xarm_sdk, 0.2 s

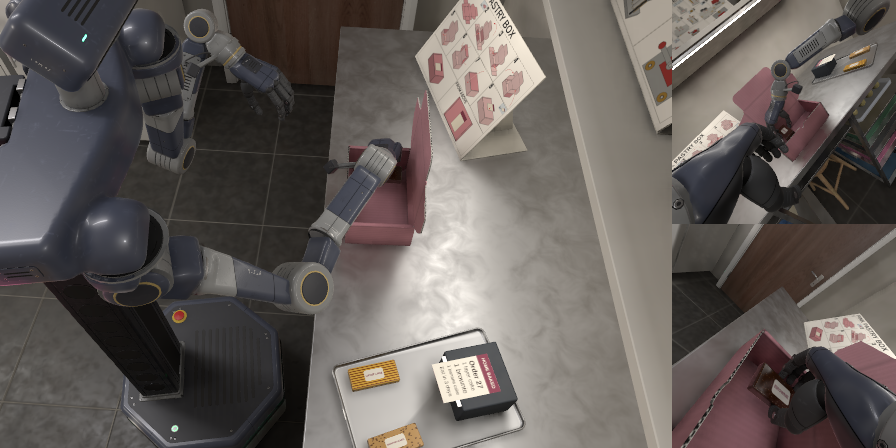R 548 198 71, 22 10 -97, 16 98 14, 41, tips 15 19 124, 21 75 126, 4 75 126, -13 67 121, -28 71 109. L 293 300 193, 21 -14 -97, -82 51 -25, 50, tips 15 -15 124, 21 -79 126, 4 -80 125, -12 -80 121, -28 -82 109. Base. Camera 315 -645 1130, 8 55 -83, 99 -12 2
right.set_servo_cartesian([548.4, 197.6, 71.0, 171.9, 11.7, 168.8])
right.set_gripper_position(359)
right.move_thumb(15.2, 19.4, 124.4)
right.move_index(21.3, 74.8, 125.9)
right.move_middle(3.6, 75.1, 125.9)
right.move_ring(-12.6, 67.5, 121.1)
right.move_little(-27.7, 70.6, 109.2)
left.set_servo_cartesian([293.0, 300.2, 193.1, -165.3, -0.2, -122.0])
left.set_gripper_position(441)
left.move_thumb(15.3, -14.7, 124.4)
left.move_index(21.0, -79.4, 125.6)
left.move_middle(3.8, -79.5, 125.2)
left.move_ring(-12.4, -79.9, 121.3)
left.move_little(-27.7, -81.9, 109.1)
base.move(0.0, 0.0, 0.0)

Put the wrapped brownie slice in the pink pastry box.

right.set_servo_cartesian([550.1, 194.8, 42.1, 171.9, 11.6, 168.8])
right.set_gripper_position(229)
right.move_thumb(16.1, 32.3, 122.4)
right.move_index(21.0, 67.4, 124.7)
right.move_middle(3.7, 70.8, 124.8)
right.move_ring(-12.5, 67.7, 121.5)
right.move_little(-27.7, 70.4, 109.2)
left.set_servo_cartesian([293.0, 299.5, 193.2, -165.3, -0.1, -122.0])
left.set_gripper_position(437)
left.move_thumb(15.2, -14.8, 124.4)
left.move_middle(3.8, -79.0, 125.5)
left.move_little(-27.4, -81.2, 109.1)
base.move(0.0, 0.2, 0.0)
